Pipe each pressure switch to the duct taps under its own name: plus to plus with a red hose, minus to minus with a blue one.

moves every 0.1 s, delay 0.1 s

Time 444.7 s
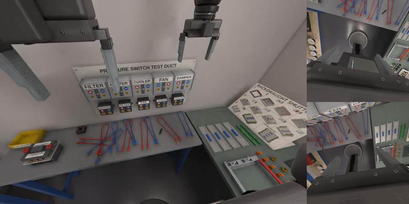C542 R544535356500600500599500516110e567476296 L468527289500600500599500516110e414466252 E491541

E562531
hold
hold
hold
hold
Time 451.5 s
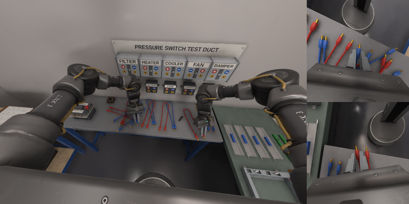C549 R578660315513589457404501473012e601557315 L470659344507592462401502487012e427563335 E506549

R495477443501507500500 L496460512502475485500
R498473470506522498500 L495461513501472483500
R502473499511539497500 L495463512500471482500
R506475518512549499500 L497462512498471480500
R507477523511551501500 L498462512496471479500
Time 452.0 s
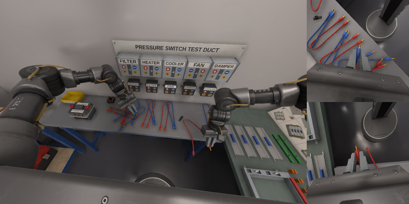C549 R578648299500594465401504510012e622551303 L468640350546586476420527446012e397560328 E506549

R507479525508551502500e537490462 L497463512494472478500
R505480525506551504500e532494462 L496463511493474478500
R504483525503552506500e529501462 L495462510491475476500
R504486523500551509500e527505462 L496460509490477476500
R506489522498550511500 L497458509490478475500
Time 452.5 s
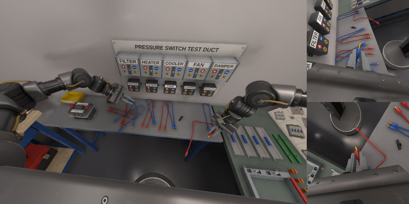C549 R581638312472595489447494584012e641547284 L466620356581559497468540414012e372567311 E506549

R506490522496550514500 L498455509489480475500
R505492522493549516500 L498452508489482474500e480510473
R504494521491547518500 L498449509489485475500
R504496522489546521500 L498446510490487476500
R505497523487545523500 L499445510490489478500
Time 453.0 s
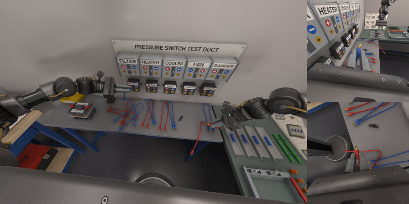C549 R583633323448585513530503595012e651553266 L465595361596522518513526404012e360572297 E506549

R505498524485543526500e507512479 L500443509492491480500
R505498525484541528500 L500444509493494483500
R505498528482539530500 L500443510494495485500
R505498531481536532500 L500443510495496487500
R505499536480533533500 L500446509496497490500
